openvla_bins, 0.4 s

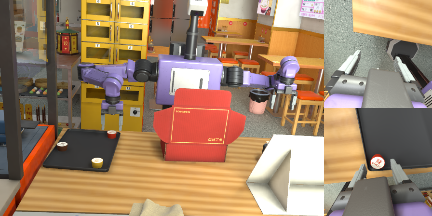R -231 88 1537, -8 94 33, -99 -4 -12, 68. L 601 -7 1678, -7 94 32, -100 -6 -6, 94. Base. Camera 650, 8 -94 -32

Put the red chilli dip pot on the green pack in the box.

127 138 131 128 128 128 184 128 128 128 128 128 128 254 128 128 128
